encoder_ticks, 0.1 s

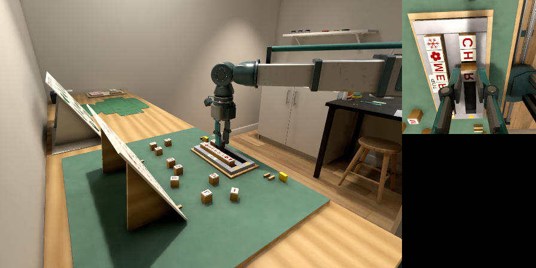R joints 55 88 122 126 0 -89 35, 461 -576 65, 0 0 -100, -100 0 0, 21. Torso joints 641. Base. Camera 899 -44 370, -51 -77 -38, -83 55 -1
2669,3055,122,126,2049,1041,2450,21,641,0,0,2048

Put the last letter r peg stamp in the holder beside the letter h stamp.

2669,3053,122,126,2049,1042,2450,12,641,0,0,2048
